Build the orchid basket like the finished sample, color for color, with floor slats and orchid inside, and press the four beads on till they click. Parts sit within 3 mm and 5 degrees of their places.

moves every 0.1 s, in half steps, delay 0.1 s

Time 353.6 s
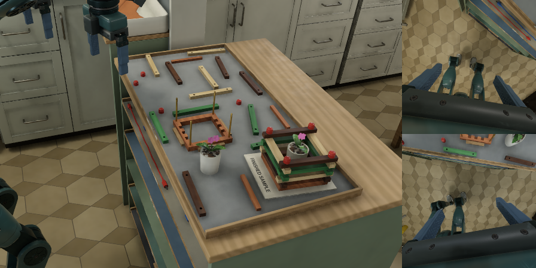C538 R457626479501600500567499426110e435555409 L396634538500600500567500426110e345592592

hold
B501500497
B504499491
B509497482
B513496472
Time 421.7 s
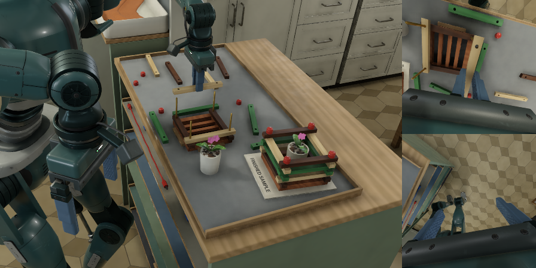C538 R467626367500600499468499405110e396555352 L509664516500600500465500594015e480606585

hold
hold
hold
L499504502
L499508502
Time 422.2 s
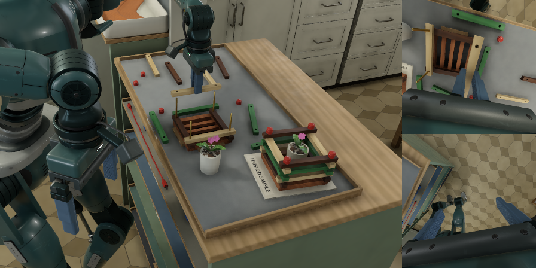C538 R467626367500600499468499405110e396555352 L509665514500600500465500594015e481606584

L500510500
L500510500
L500512500
L500512500
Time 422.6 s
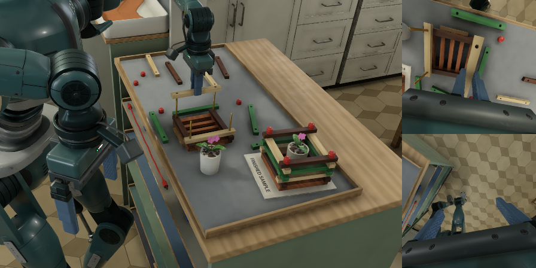C538 R467626367500600499468499405110e396555352 L509667515500600500465500594015e481607585

L500508500
hold
hold
hold
L500518500
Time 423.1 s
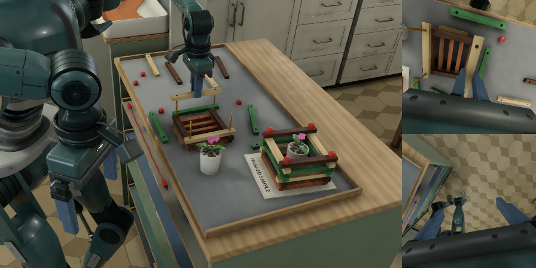C538 R467626367500600499468499405110e396555352 L509668515500600500465500594015e481607584

L500538500
L500552500
L500554500
L497552501
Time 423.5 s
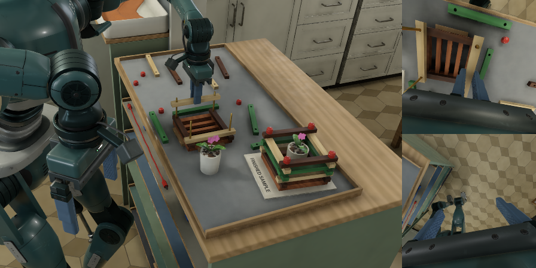C538 R467626367500600499468499405110e396555352 L509675515500600500465500594015e481609584

L500544500
L500528500
L500512500
L500504500
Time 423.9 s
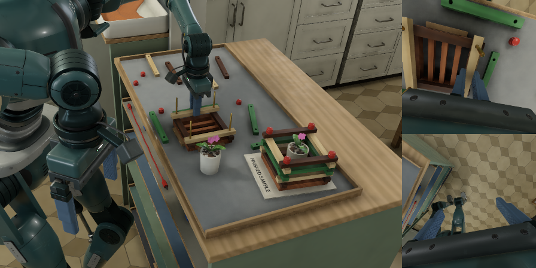C538 R467626367500600499468499405110e396555352 L509684515500600500465500594015e482612583

hold
hold
L500500500
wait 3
L500500500500500500511
hold
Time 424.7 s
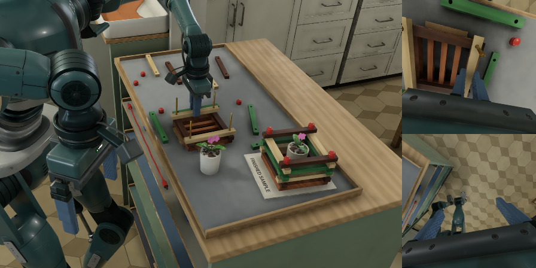C538 R467626367500600499468499405110e396555352 L508685515500600500465500594017e482612583

hold
hold
hold
L500490500
L499478502
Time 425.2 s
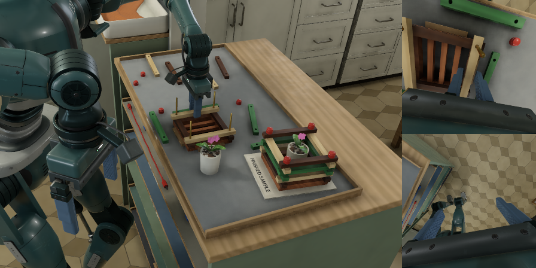C538 R467626367500600499468499405110e396555352 L508685515500600500465500594026e482611583

L501468509
L501464520
L503478536
L505502549500500500505
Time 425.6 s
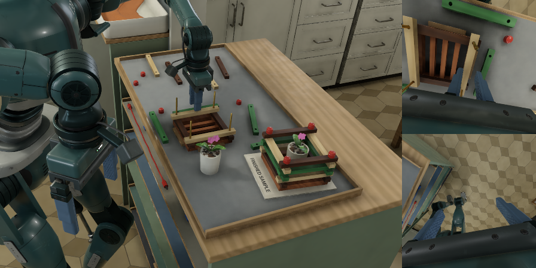C538 R467626367500600499468499405110e396555352 L509678518500600500465500594026e478609586

L504526551
L502540544
L502538527
L502528511
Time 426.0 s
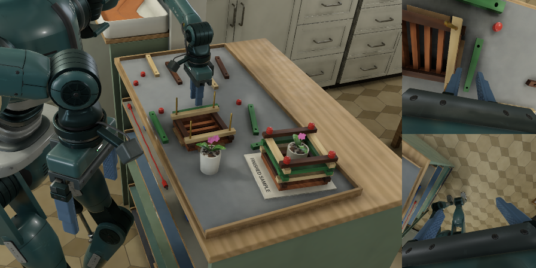C538 R467626367500600499468499405110e396555352 L509684527500600500465500594031e472608590

L500516504
hold
hold
L499516497
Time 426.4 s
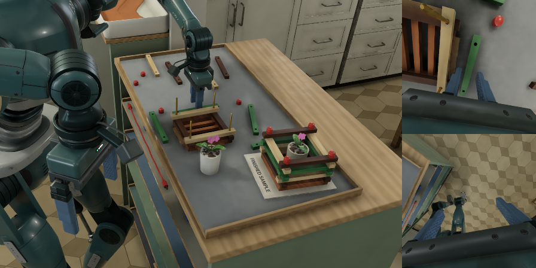C538 R467626367500600499468499405110e396555352 L510687528500600500465500594031e472608590

L499532497
L499528497
L500514500
L500504500
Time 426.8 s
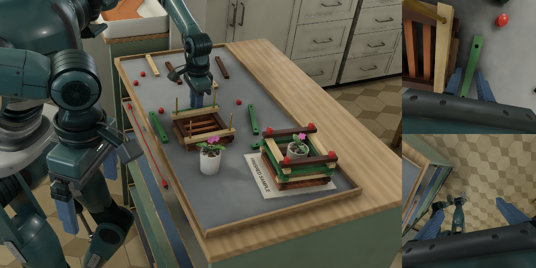C538 R467626367500600499468499405110e396555352 L509691528500600500465500594031e473609589

hold
L500500500500500500469
hold
hold
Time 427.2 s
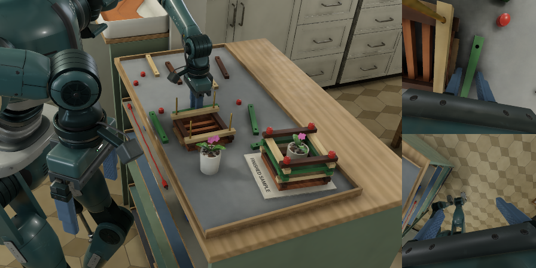C538 R467626367500600499468499405110e396555352 L510692528500600500465500594021e474610589

hold
hold
hold
L500490500
L500476500
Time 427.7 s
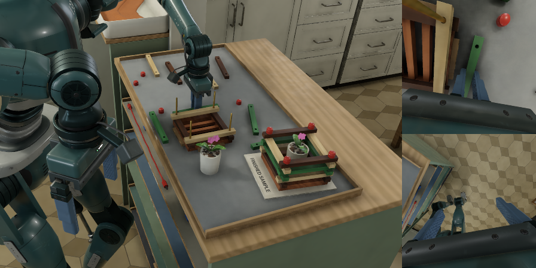C538 R467626367500600499468499405110e396555352 L509692528500600500465500594015e473609589

L500456500
L501438498
L501426498
L501424498
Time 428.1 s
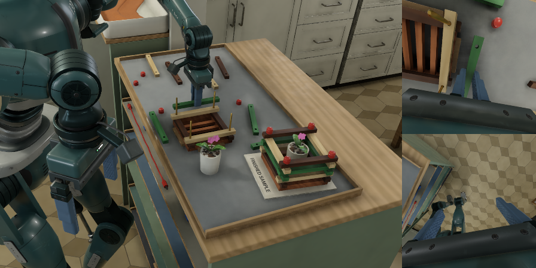C538 R467626367500600499468499405110e396555352 L510681528500600500465500594015e471607590

L498430493500510500500
L495438485500522500500
L490458470499542502500
L489478457499560502500
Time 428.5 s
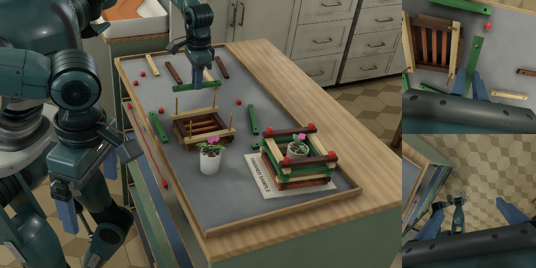C538 R467626367500600499468499405110e396555352 L509666526500600500476500597015e471605590

L486492447500570500500
L486498443500576500500e548506471
L485500445500578500500e547504469
L485500445500578500500e545508466
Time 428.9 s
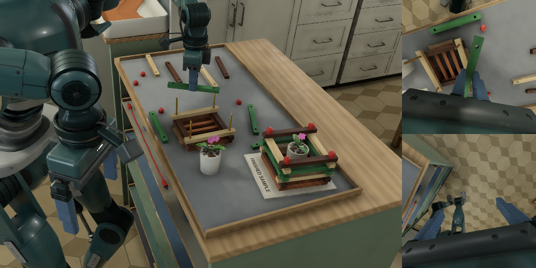C538 R467626367500600499468499405110e396555352 L506665516500600500522500598015e478607586

L483500444500576500500e546508464
L483502444500576500500
L486500447500574500500
L488500453500568500500
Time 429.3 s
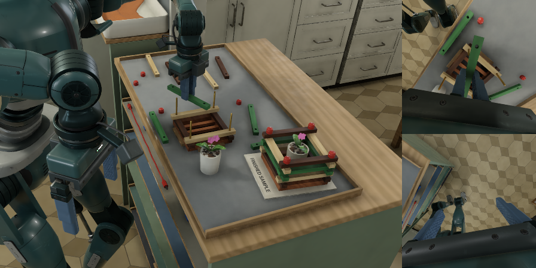C538 R467626367500600499468499405110e396555352 L502665504500600500572500569015e489608578

L490500464497550501500
L493500478497530501500
L497500490500514500500
hold
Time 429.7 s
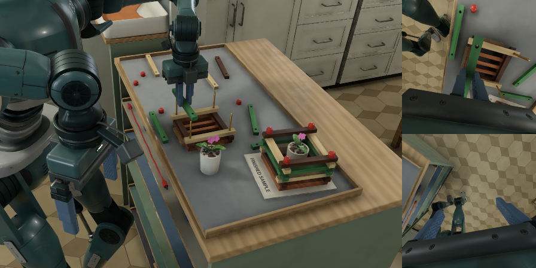C538 R467626367500600499468499405110e396555352 L500664496500600499593501537015e494610572

hold
L500500500
hold
L499504502
L499508504
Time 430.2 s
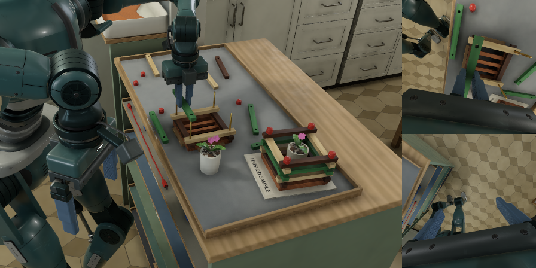C538 R467626367500600499468499405110e396555352 L500665496500600500594500535015e495610571

L499510502
L500510500
L500512500
L500512500
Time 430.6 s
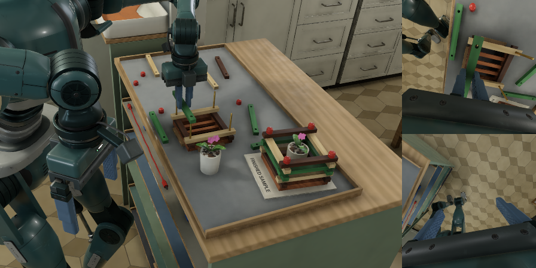C538 R467626367500600499468499405110e396555352 L500666496500600500594500535015e495611571

L502508501
hold
L500500500
hold
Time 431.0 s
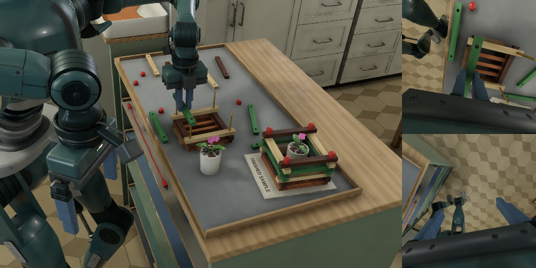C538 R467626367500600499468499405110e396555352 L500668496500600500594500535015e494611571

L500502500
L500514500
L499528502
L500540500
L500546500
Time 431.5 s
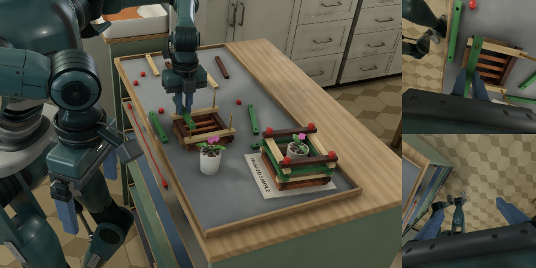C538 R467626367500600499468499405110e396555352 L500674496500600500594500535015e494613571

L500544500
L500534500e501506498
L500522500
L500510500
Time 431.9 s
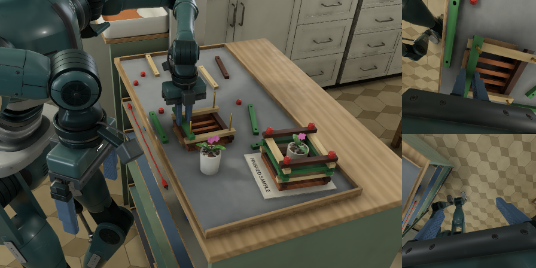C538 R467626367500600499468499405110e396555352 L500681496500600500594500535015e494616571

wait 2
L500502500
hold
L500502500500500500511
hold
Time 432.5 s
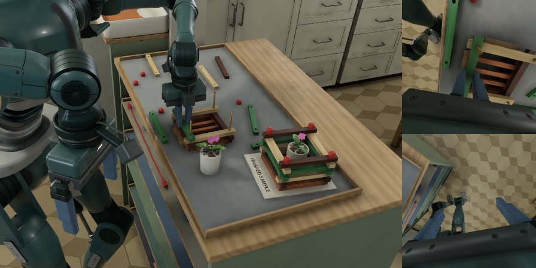C538 R467626367500600499468499405110e396555352 L500682496500600499594500535015e494616571

hold
hold
L500498500
L500488500
L503474499502498501500
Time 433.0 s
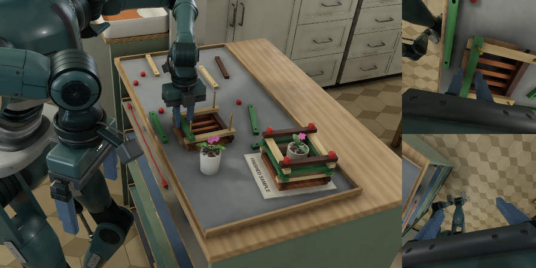C538 R467626367500600499468499405110e396555352 L500682496500600500594500535026e494616571

L517454500500488500500
L535438499500476500500
L561438498500460500500
L582452498500446500500
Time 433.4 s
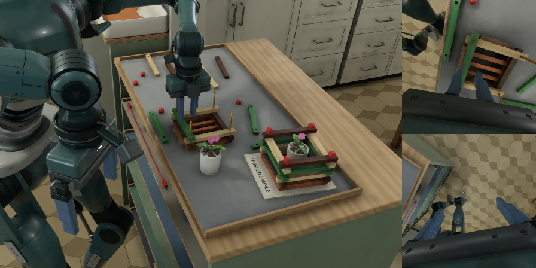C538 R467626367500600499468499405110e396555352 L504673496500600500590500544026e495613571

L595472498500438500500
L600488498500436500500
L603496499501434498500e522496470
L603500499501432498500e525496464
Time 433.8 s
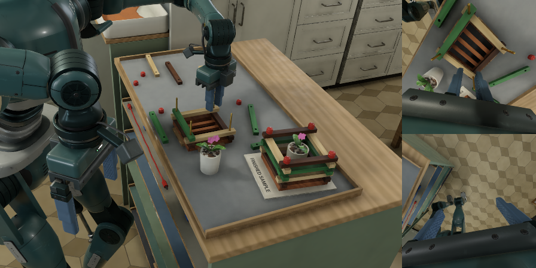C538 R467626367500600499468499405110e396555352 L526665495499600500558501582026e500610565

L602506497501432498500e527498457
L602510497501434498500
L603524499501434498500
L601538499501434498500
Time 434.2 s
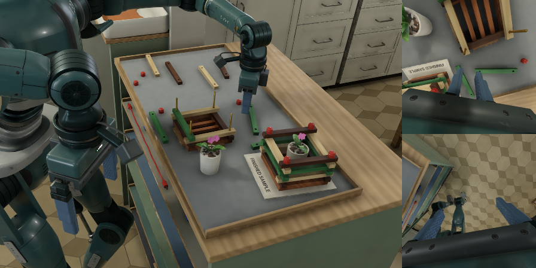C538 R467626367500600499468499405110e396555352 L546666495499600500517500599026e504610557

L592556500501440498500
L582566498501448498500
L556566498501462498500
L534558500501478498500
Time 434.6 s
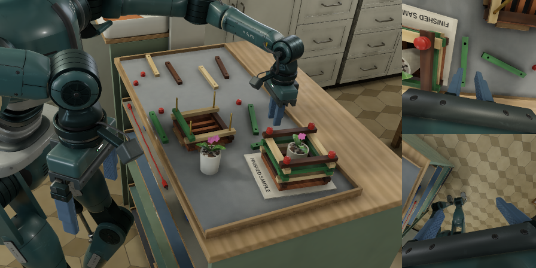C538 R467626367500600499468499405110e396555352 L566677494499600500472500596026e509615543

L514542501
L504524500499498497500
L500512500
L500504500501500498500
